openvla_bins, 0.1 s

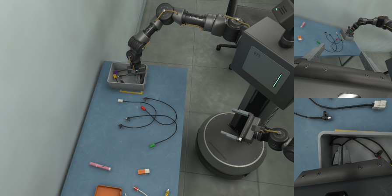R -59 -101 1634, 9 79 61, -99 14 -3, 3. L 374 108 1137, -76 -29 58, 51 -82 26, 110. Camera 1342, -4 -55 -83

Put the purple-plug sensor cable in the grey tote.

128 128 128 128 128 128 50 128 128 128 128 128 128 255
